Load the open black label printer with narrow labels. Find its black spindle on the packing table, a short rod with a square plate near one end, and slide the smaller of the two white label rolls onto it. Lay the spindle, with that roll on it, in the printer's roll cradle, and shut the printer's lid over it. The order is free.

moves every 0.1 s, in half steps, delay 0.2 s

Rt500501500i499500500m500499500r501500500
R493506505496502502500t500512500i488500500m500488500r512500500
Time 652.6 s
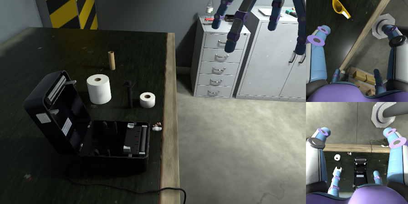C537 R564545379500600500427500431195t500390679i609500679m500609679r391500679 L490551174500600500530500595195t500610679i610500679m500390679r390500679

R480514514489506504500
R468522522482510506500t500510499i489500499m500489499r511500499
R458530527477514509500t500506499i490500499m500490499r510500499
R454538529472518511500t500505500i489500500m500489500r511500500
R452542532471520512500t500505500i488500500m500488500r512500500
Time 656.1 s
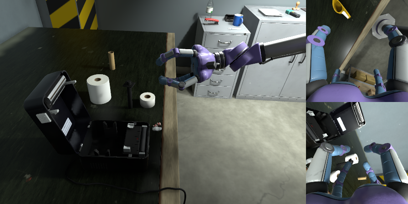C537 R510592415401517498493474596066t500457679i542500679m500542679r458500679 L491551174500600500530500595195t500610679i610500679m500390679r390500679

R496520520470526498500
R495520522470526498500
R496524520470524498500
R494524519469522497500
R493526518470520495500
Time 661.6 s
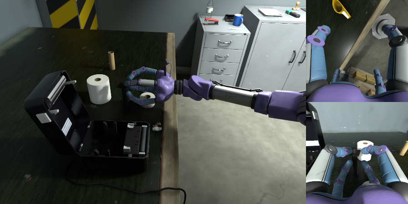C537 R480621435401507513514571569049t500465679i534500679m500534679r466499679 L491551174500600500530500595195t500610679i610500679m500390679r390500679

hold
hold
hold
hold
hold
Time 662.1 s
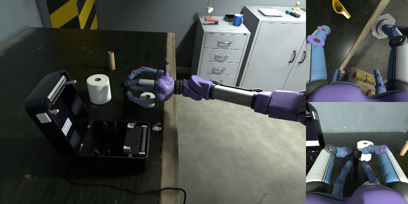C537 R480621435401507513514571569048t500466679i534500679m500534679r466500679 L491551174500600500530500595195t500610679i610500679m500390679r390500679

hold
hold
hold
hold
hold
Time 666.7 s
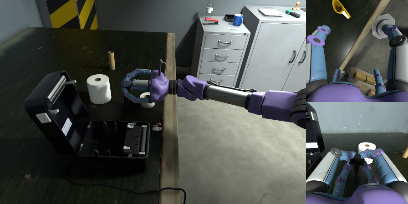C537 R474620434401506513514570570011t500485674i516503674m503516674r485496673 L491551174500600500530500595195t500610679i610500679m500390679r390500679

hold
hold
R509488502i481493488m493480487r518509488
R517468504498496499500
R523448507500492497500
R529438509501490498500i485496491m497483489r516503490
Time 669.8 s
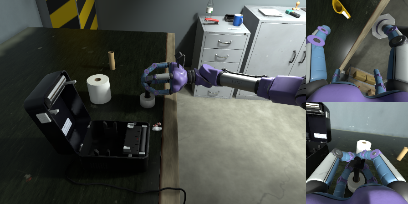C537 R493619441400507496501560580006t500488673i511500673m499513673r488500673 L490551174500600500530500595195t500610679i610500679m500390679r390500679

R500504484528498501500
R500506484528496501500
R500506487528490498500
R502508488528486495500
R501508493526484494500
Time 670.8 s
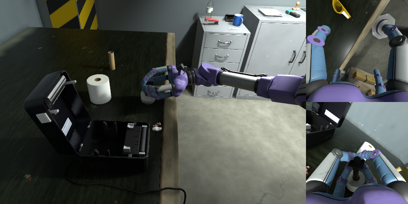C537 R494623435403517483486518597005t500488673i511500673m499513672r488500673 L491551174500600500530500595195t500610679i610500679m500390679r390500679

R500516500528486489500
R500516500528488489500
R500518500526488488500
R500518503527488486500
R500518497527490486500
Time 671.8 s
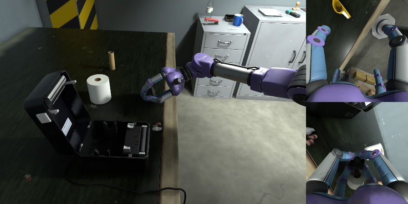C537 R494634433416549479463475589005t500488673i511499673m499513672r488500673 L491551174500600500530500595195t500610679i610500679m500390679r390500679

R500520494524492481500
R498518496524492481500
R498516496526494482500
R500518497526496482500
R501518496524498484500r517500489
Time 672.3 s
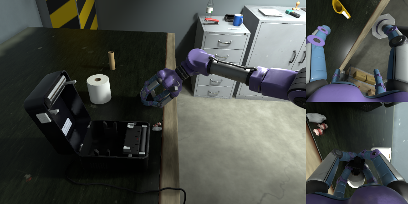C537 R495640432427567487452462579005t500488673i511499673m499513672r488500673 L491551174500600500530500595195t500610679i610500679m500390679r390500679

R501516493524498487500
R501514490523498488500
R499512492520498488500
R500510494516500493500
R500506497513500498500t499508495i490498494m500488492r513500491
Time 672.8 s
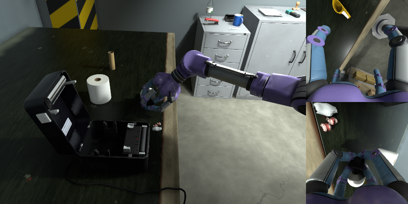C537 R495644431435576501445453569005t500488673i511499673m499513672r488500673 L490551174500600500530500595195t500610679i610500679m500390679r390500679

R501504498t500503498i497499498m500496497r505500497
R501500498503500500500t500499500i501500500m500501500r499500500
R503496500t500497500i503500500m500503500r497500500
R504494501t500495500i505500500m500505500r495500500
R506494500t500487503i514500503m501513503r488500503
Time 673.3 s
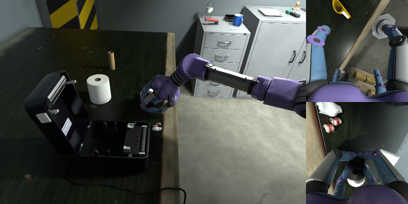C537 R495645430435576504445450567010t500486674i513499673m499515673r485500674 L491551174500600500530500595195t500610679i610500679m500390679r390500679

R507492498t500485505i514500505m501515505r484500505
R508490499t500490504i511501504m501510504r483500505
R508490499t500496502i506501503m500505503r489500504
Rt500499501i504500502r497500502
Rm500501501r502500500
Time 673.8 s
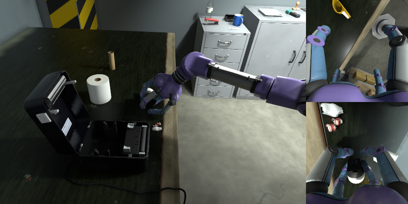C537 R497643430435576504445450567040t500470678i529500678m500530678r465500679 L491551174500600500530500595195t500610679i610500679m500390679r390500679

Rt500499500r504500499
Ri501500500
hold
hold
hold
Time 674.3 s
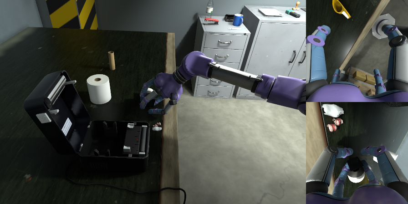C537 R497643430435576504445450567042t500469678i531500679m500531679r468500679 L491551174500600500530500595195t500610679i610500679m500390679r390500679

hold
hold
R514492502t500498500i502500500m500502500r498500500
R529482506t500497500i503500500m500503500r497500500
R539470510496504499500
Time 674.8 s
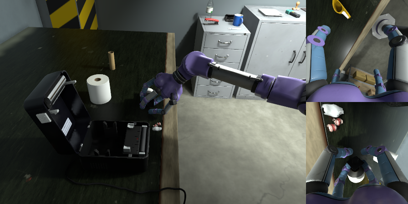C537 R498642430435576504445450567043t500469678i531500679m500531679r468500679 L490551174500600500530500595195t500610679i610500679m500390679r390500679

R536460507491508498500t500498500i503500500m500503500
R527466505486516498500
R519478506480522499500t500494500i506500500m500506500r494500500
R509486508476524498500t500494500i506500500m500506500
R507490511476526498500t500495500i505500500m500506500r494500500
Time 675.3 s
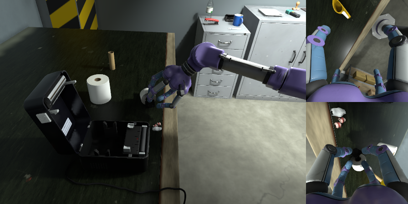C537 R506634432437577504453457577052t500464679i536500679m500536679r465500679 L491551174500600500530500595195t500610679i610500679m500390679r390500679

R502492513476526498500t500493500i508500500m500508500r492500500
R501494514476526498500i506500500
R498498514474526496500t500490500i510500500m500510500r490500500
R498498514474528496500
R499498517476528498500
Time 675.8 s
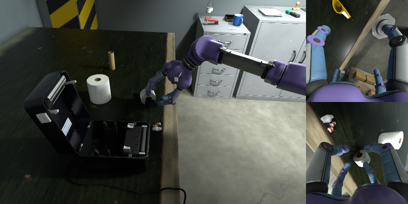C537 R507632436440580500476481595077t500451679i548500679m500548679r452500679 L491551174500600500530500595195t500610679i610500679m500390679r390500679

R499498517476528498500
R500498516476528498500
R498498514477528496500
R498498514476528498500
R498498514476526498500
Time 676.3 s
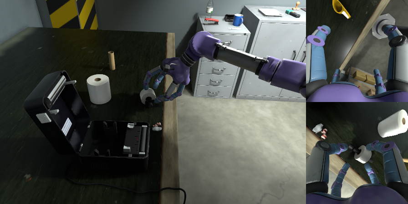C537 R507631440441581498502504600083t500448679i551500679m500551679r449500679 L491551174500600500530500595195t500610679i610500679m500390679r390500679

R500496516476526498500
R500496516476528498500
R500498516476528498500
R500498516477528496500
R500498516477526496500
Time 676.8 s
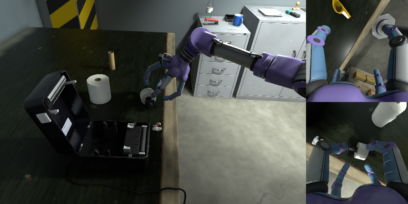C537 R507631444442581493527527593084t500448679i551500679m500552679r449500679 L491551174500600500530500595195t500610679i610500679m500390679r390500679

R498498514477524496500
R498498512480522499500
R499498510486518498500
R500500506493510499500
hold
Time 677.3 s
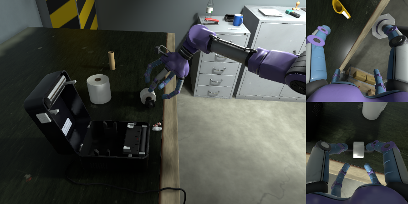C537 R507630447442581491544541580084t500448679i551500679m500552679r449500679 L491551174500600500530500595195t500610679i610500679m500390679r390500679

hold
hold
R490512499500498497500
R479526500501498496500
R470534498502498494500
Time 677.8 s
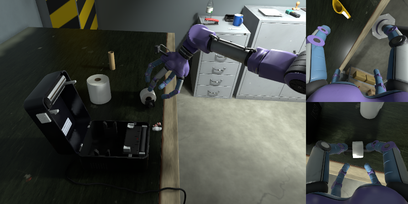C537 R506631447442581490545541579084t500448679i551500679m500552679r449500679 L491551174500600500530500595195t500610679i610500679m500390679r390500679

R473532498502498494500i499500500r501500500
R477526499501498496500t500504499i494500498m500494499r506500498
R483520499501500496500t500503500i498500500m500497500r503500500
R490510499t500505499i493500498m500493498r507500498
R497504500501500498500t500499501i501500501m500501501r499500501
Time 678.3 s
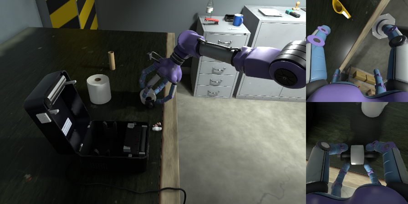C537 R500639447446583490545539580078t500451678i548500678m500548678r452500678 L490551174500600500530500595195t500610679i610500679m500390679r390500679

Rt500499501
Rt500504501i497500501m500497501r503500501
R500500500t500512500i489500500m500489500r511500500
Rt500512500i488500500m500488500r512500500
Rt500513500i488500500m500488500r512500500
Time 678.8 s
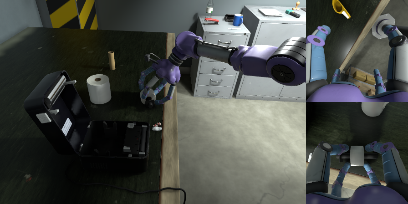C537 R499640447446584490545539580063t500459679i541500679m500542679r459500679 L491551174500600500530500595195t500610679i610500679m500390679r390500679

Rt500503499i497500499m500497499r503501499
Rt500507496i489499495m499490495r510501495
Rt500512493i482498491m499482491r517502491
Rt500514493i480497491m498480491r519502491
Rm497482492
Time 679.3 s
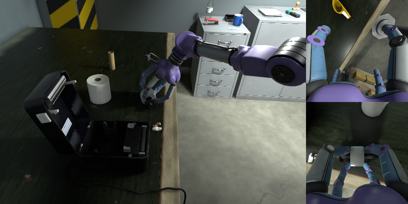C537 R499640447446584490545539580055t500463679i538502678m502537678r463498678 L491551174500600500530500595195t500610679i610500679m500390679r390500679

Ri481495492r516504493
Rt500512495i481494492m496484493
Ri481493492r516505493
hold
R498496499
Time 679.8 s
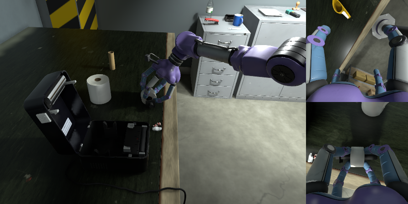C537 R500640447446584490545538580053t500464678i537503678m502536677r464498677 L491551174500600500530500595195t500610679i610500679m500390679r390500679

R497478495500500497500i481492492m495484493r516506493
R495456488501502496500
R491434479501504493500i481491492m494484493r516507493
R488420474499506492500
R483408467499506492500i481490491
R480408459501506490500
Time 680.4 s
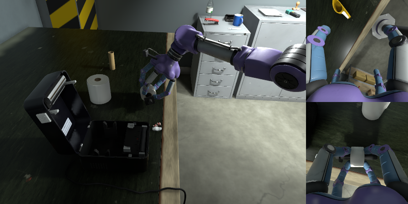C537 R498627443450587492550536579053t500464678i537503678m502536677r464498677 L490551174500600500530500595195t500610679i610500679m500390679r390500679

R473424443499506489500i481489491m493484493r516508493
R463444424499506489500
R457470411500506487500i482488491r516509493
R454488406500506487500
R453498405499506489500
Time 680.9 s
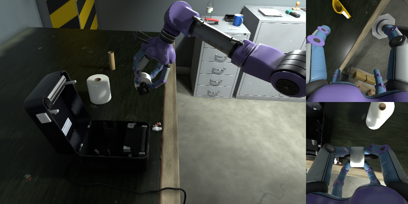C537 R490610426459591496558529576053t500464678i537502678m502536677r464498677 L491551174500600500530500595195t500610679i610500679m500390679r390500679

R454498403499506489500
R454498403499506489500i481487492m491484494
R454498403499506489500
R455500404501504490500m491484493r516510494
R457500406501504490500
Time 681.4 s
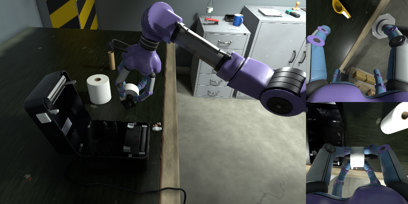C537 R478610400469595498565523572053t500464678i537502678m502536678r464498677 L490551174500600500530500595195t500610679i610500679m500390679r390500679

R456504410501506490500
R459512415501506490500
R467524427499504492500
R474530444500502494500t501512495m490484493r516511493
R483530462500502497500
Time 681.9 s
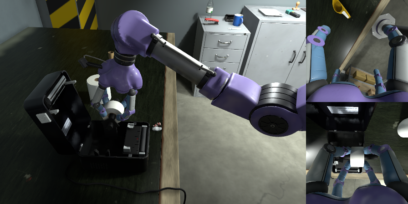C537 R469612379476597500570517570053t500464678i537502678m502536678r464498678 L490551174500600500530500595195t500610679i610500679m500390679r390500679

R488524474500502497500
R495512488
Rt501512495m489484493r516512493
hold
hold
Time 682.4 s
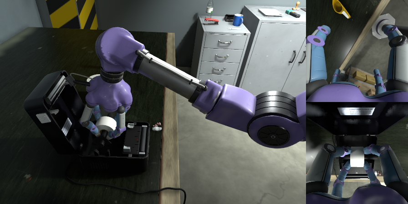C537 R465618371479598501571514569053t500464678i537502678m502536678r464498678 L491551174500600500530500595195t500610679i610500679m500390679r390500679

R497512500t501512495m488484493
R497526500
R498530499
R500526500
R500524500
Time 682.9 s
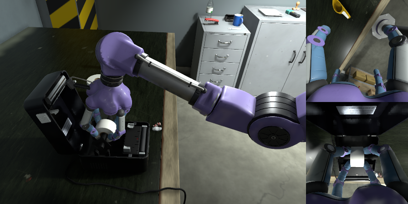C537 R465623371480598500571515569053t500464678i537502678m502536678r464498678 L490551174500600500530500595195t500610679i610500679m500390679r390500679

R500526500
R500524500
R500520500
R500512500
hold
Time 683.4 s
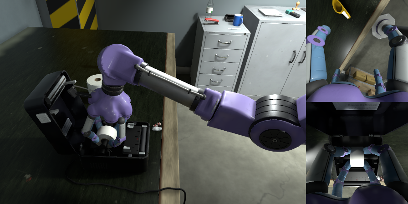C537 R465629372479598500571515569053t500464678i537502678m502536678r464498678 L491551174500600500530500595195t500610679i610500679m500390679r390500679

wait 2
R502500501t501506498i490496497m496492497r508504497
Rt500499500i499500500m500499500r501500500
R500500500t500498500i502500500m500502500r498500500
Rt500496500i504499500m499504500r496501500
Rt500492500i508498500m498508500r491502500
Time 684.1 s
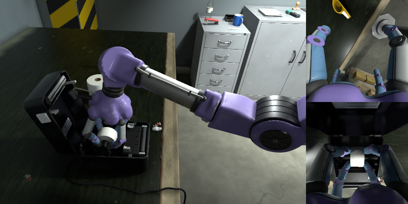C537 R465629372479598501571515569057t500462678i539503679m503538678r463497678 L491551174500600500530500595195t500610679i610500679m500390679r390500679

Rt500492500i509497500m497509500r490503500
Rt500495500i505498500m498506500r493502500
hold
hold
Rm500500501r500500501
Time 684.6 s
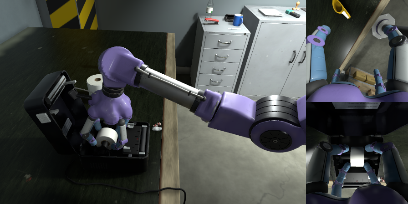C537 R465629371479598501571515569075t500453678i547500679m500547679r453500679 L491551174500600500530500595195t500610679i610500679m500390679r390500679

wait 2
R506478500t500487500i513500500m500513500r488500500
R511454499t500477501i522500501m500523500r478500500
R513430500500500503500t500480500i520500500r480500500
R507418501499500507500
R489412501500500518500
R470412501501500530500
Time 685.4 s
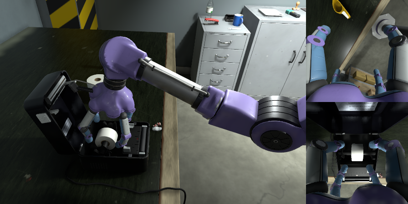C537 R467618371477597501571516569116t500432679i567500679m500567679r433500679 L491551174500600500530500595195t500610679i610500679m500390679r390500679

R460418500500500534500
R457422501500500537500
R456422499500500537500
R456424499500500537500
R449430501501500535500
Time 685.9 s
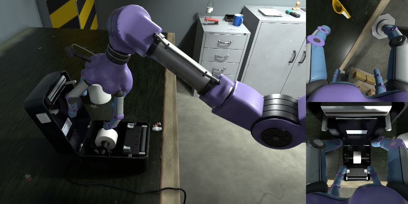C537 R456593372448586502563537569120t500430679i570500679m500570679r431500679 L491551174500600500530500595195t500610679i610500679m500390679r390500679

R442442503501500533500
R432468503501500524500
R425498502501500514500
R426520500
R433532501
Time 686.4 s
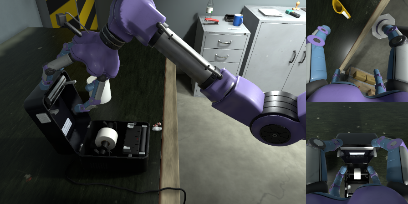C537 R441581372430572502553550569120t500430679i570500679m500570679r431500679 L491551174500600500530500595195t500610679i610500679m500390679r390500679

R448540503
R460546500
R473542498
R483534499
R493520499
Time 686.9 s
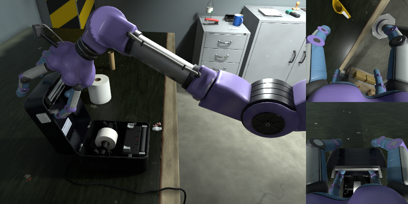C537 R426590372429571502552550569120t500430679i570500679m500570679r431500679 L491551174500600500530500595195t500610679i610500679m500390679r390500679

hold
R500502500
hold
R503498500
R517492499500500497500
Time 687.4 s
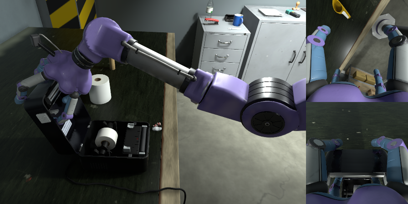C537 R425593372429570502552550569120t500430679i570500679m500570679r431500679 L490551174500600500530500595195t500610679i610500679m500390679r390500679

R534486500
R548482499500500494500
R558480500499500492500t500501500
R569480499499500489500t500502500
R581484498500498487500
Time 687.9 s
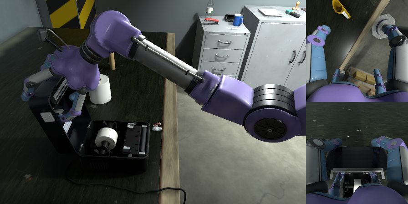C537 R436588372432573502554548569122t500428679i571499679m500570679r431500679 L490551174500600500530500595195t500610679i610500679m500390679r390500679

R589490497499498486500t500503500i499501500
R593492498499500486500
R596494498499500489500t500502500
R598500499
R597518501499498504500t500499500
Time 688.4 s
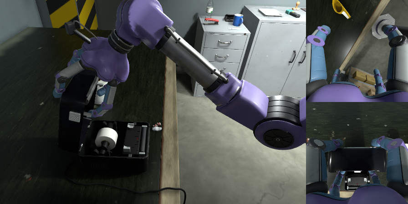C537 R460585371439579503559543569119t500431679i570500679m500570679r431500679 L490551174500600500530500595195t500610679i610500679m500390679r390500679

R591536498498498514500t500499500
R578552498499498520500
R565562498501500524500
R557570498501500527500
R552574497499498528500m501499499
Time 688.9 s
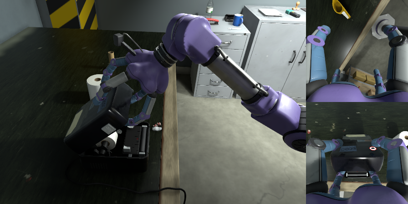C537 R480595371429570503552550569121t500430679i570500679m500571679r430501679 L490551174500600500530500595195t500610679i610500679m500390679r390500679

R541574498499498526500r501499499
R531568500500498521500r501498499
R527550499500500516500m501498500
R531530497499500510500m501497500r502498500
R535514496499500502500
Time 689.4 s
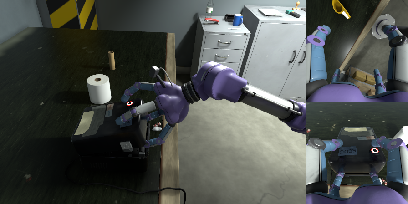C537 R490613370415553503540560569121t500430679i570500679m500571678r429500678 L491551174500600500530500595195t500610679i610500679m500390679r390500679

R538510496499500492500
R535504493500500484500
R532500490500500479500m500500501r501500500
R529504491498500477500m500501500r500501500
R523510491498500480500m500501500r499501500
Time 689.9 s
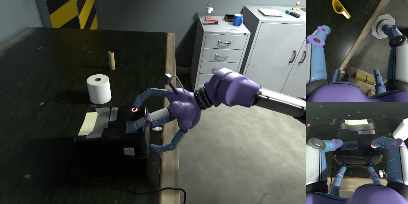C537 R499615369420560503545556569119t500430679i570500679m500569679r431499679 L491551174500600500530500595195t500610679i610500679m500390679r390500679

R518518494499498486500
R513524498499498492500
R510526501
R508526499500500497500
R506518500500500497500
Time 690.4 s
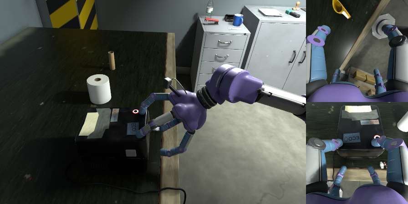C537 R504620367427568502550552569120t500430679i572499679m500569679r430500679 L491551174500600500530500595195t500610679i610500679m500390679r390500679

Ri497502500
Ri496503500
Rt500502500i496503500m500497500r503500500
Rt500506500i491502500m500491500r509500500
R504494501
R509474502
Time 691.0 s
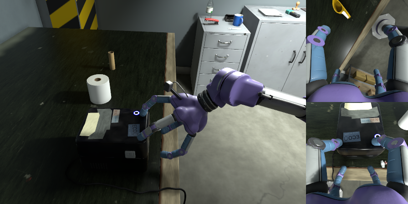C537 R505621367427568502550552569115t500430679i572498679m500564679r435500679 L491551174500600500530500595195t500610679i610500679m500390679r390500679

R507454501t500508499i490502499m500495499r505500499
R501442498t500499500i501501500m500506500r494500500
R497448500t500485500i515500500m500519500r481500500
R493460502t500479501i522500501m500524501r476500501
R494478500
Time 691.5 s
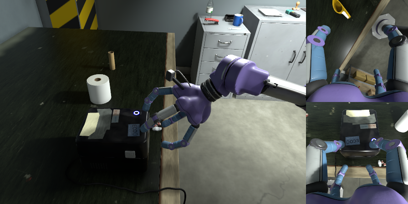C537 R506610367428569502551551569117t500431679i568500679m500567679r432500679 L490551174500600500530500595195t500610679i610500679m500390679r390500679

R496492499t500493500
hold
R500500500
hold
hold
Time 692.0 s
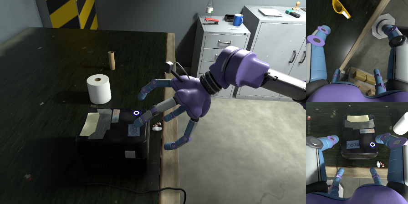C537 R505607367428569502551551569149t500415679i585500679m500584679r416500679 L491551174500600500530500595195t500610679i610500679m500390679r390500679

hold
hold
hold
hold
hold
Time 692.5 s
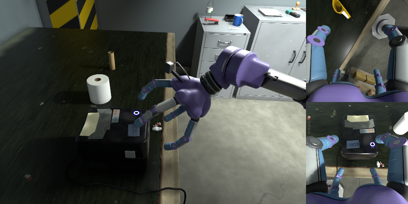C537 R505607367428569502551551569149t500415679i585500679m500584679r416500679 L491551174500600500530500595195t500610679i610500679m500390679r390500679

hold
hold
hold
hold
hold
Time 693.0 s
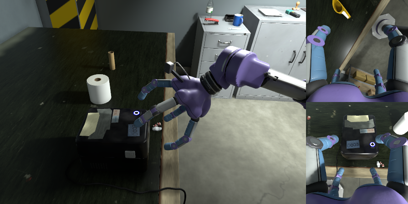C537 R505607367428569502551551569149t500415679i585500679m500584679r416500679 L491551174500600500530500595195t500610679i610500679m500390679r390500679

done
